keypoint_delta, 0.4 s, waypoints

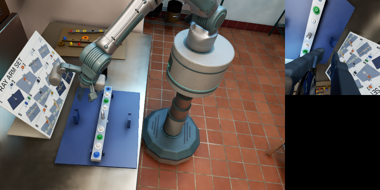R -183 685 548, -31 94 12, -95 -30 -12, 25. Base. Camera 1777, 7 76 64, 100 -10 0

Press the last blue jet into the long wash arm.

R442500630501497511502500505 B500500500
